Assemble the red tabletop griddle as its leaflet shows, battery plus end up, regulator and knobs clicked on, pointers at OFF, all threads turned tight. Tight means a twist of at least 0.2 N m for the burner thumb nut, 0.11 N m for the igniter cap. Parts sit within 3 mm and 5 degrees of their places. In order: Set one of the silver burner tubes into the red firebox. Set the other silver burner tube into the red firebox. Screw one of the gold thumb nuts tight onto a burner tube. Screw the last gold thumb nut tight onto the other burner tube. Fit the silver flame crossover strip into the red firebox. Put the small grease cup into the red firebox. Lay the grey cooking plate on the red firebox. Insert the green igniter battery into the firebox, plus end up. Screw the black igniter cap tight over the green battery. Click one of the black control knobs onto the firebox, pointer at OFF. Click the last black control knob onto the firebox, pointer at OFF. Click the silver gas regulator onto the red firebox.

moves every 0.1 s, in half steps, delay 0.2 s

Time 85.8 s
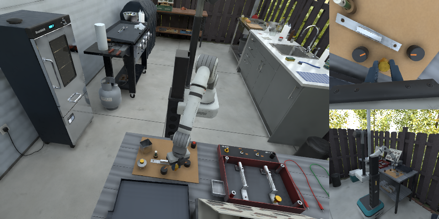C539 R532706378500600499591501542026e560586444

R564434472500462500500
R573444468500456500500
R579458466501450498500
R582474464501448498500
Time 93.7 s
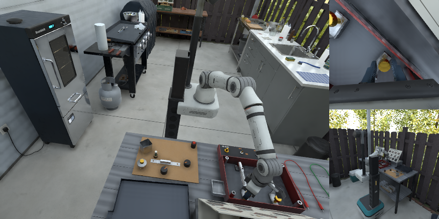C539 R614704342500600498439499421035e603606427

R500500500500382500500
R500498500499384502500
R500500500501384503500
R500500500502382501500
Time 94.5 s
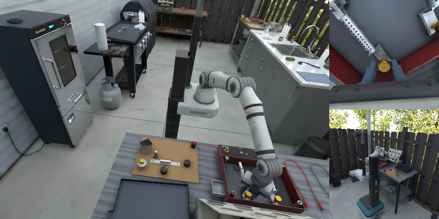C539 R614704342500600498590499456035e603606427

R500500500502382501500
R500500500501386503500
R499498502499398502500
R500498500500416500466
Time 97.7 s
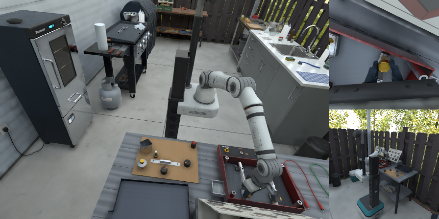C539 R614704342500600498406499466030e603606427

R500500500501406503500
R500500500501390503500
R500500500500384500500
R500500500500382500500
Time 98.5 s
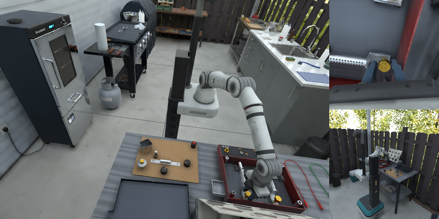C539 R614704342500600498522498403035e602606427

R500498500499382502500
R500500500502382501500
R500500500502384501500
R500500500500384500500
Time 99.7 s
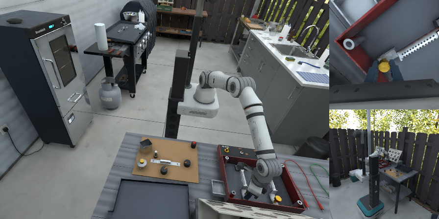C539 R614704342500600498561501580026e602606427

R500500500500594500500
R500500500498610499500
R500500500498616499500
R500500500499618497500
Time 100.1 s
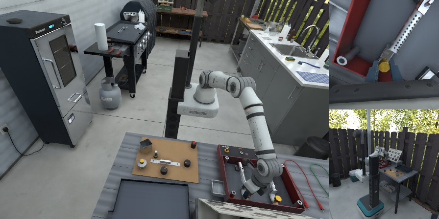C539 R614704342500600498597501526026e603606427

R500500500499618497500
R498500499499618497500
R498500499499618497500
R498500499498618499500
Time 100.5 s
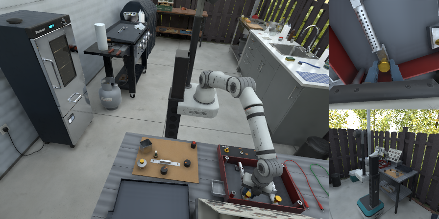C539 R614704342499600499581500442026e603607427

R498500499497618498500
R498500499497618498500
R498500499498618499500
R497500501498618499500
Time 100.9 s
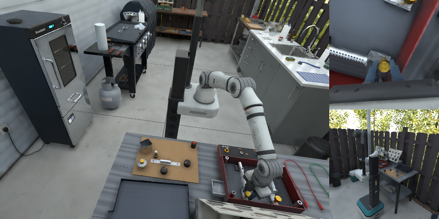C539 R615704342500600499517499401026e603607427

R497500501498618499500
R497500501498614499500
R497500501498602499500
R499500502498584499500
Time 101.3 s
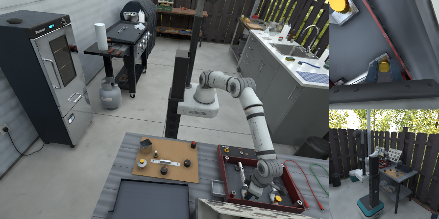C539 R615704342500600499427499431026e603607427

R499500502500550500500
hold
R499500502500502500500
hold
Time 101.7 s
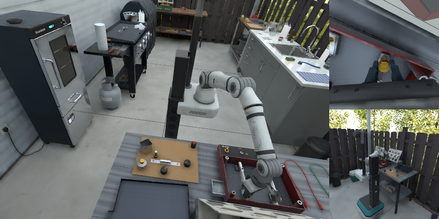C539 R614704342500600498406500466026e602607427

R499500502500500500510
R499500502500498500509
R499500502500492500500
R500500500500464500500
R500500500499432502500
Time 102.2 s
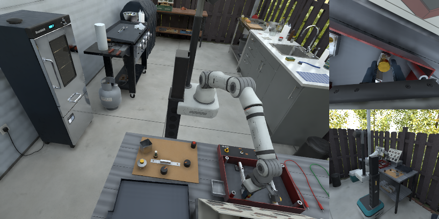C539 R614704342500600498406500465035e602607427

R500500500499406502500
R500498500502390501500
R500500500502384501500
R500500500500384500500
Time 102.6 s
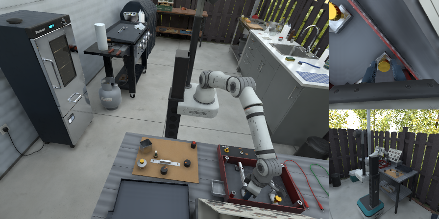C539 R614704342500600498439498421035e603606427

R500500500499382502500
R500500500501382503500
R500500500502382501500
R500500500502382501500
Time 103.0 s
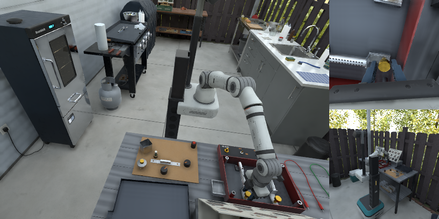C539 R614704342500600498533498406035e603606427

R500498500499384502500
R500500500499384502500
R500500500502382501500
R500500500502382501500
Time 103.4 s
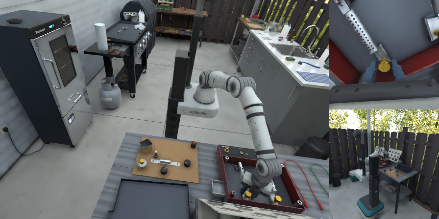C539 R614704342500600497594499466035e602606427

R500500500501382503500
R500498500501386503500
R500500500502398501500
R500500500500416500466
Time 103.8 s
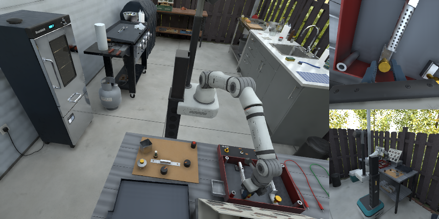C539 R614704342500600498586501551035e603607427

R500500500500452500500
R500498500500490500500
R500500500500532500500
R500500500500568500500
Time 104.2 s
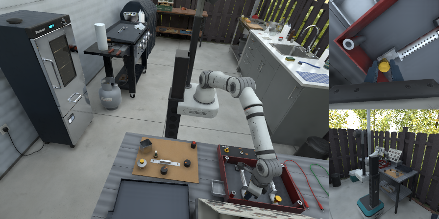C539 R614704342500600498560501580026e602607427

R500500500498596499500
R500500500498610499500
R500500500498616499500
R500500500499618497500
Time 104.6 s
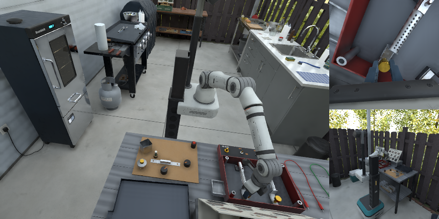C539 R614704342500600498597501526026e603606427

R500500500499618497500
R500500500499618497500
R500500500499618497500
R498500499499618497500
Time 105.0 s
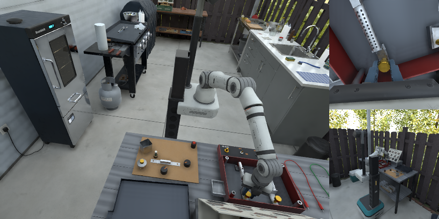C539 R614704342499600498581500441025e603607427

R498500499498618499500
R498500499497618498500
R498500499497618498500
R498500499498618499500
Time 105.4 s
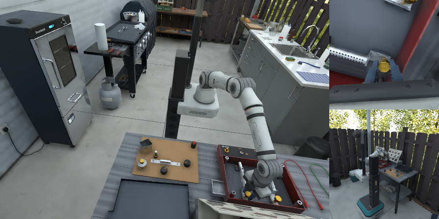C539 R614704342500600499506499400026e603607427

R497500501498616499500
R499500502498614499500
R499500502498604499500
R499500502500584500500
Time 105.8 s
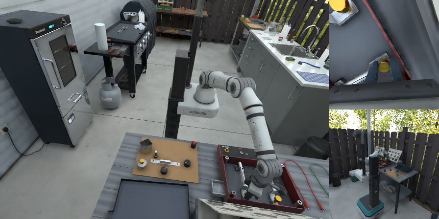C539 R614704342500600499435499424026e602607427

R499500502500548500500
R499500502500516500500
hold
R499500502500500500500
